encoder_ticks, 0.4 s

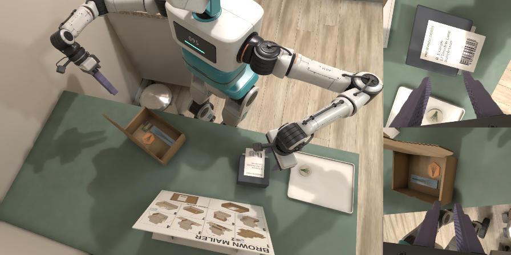R joints 84 59 -67 97 113 -89 38, 458 -210 202, -3 50 -86, 5 -86 -50, 24. L joints 97 110 -89 128 93 -98 -15, 254 462 121, 1 -1 -100, -55 -84 0, 59. Torso joints 383. Base. Camera 566 469 1023, -22 -34 -91, -67 74 -11
2999,2719,1284,3153,3338,1030,2479,24,3157,3298,1037,3505,3111,938,1879,59,383,0,0,2048

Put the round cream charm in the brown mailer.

2990,2722,1280,3156,3333,1039,2475,24,3175,3450,987,3392,3042,953,1686,59,390,0,0,2048
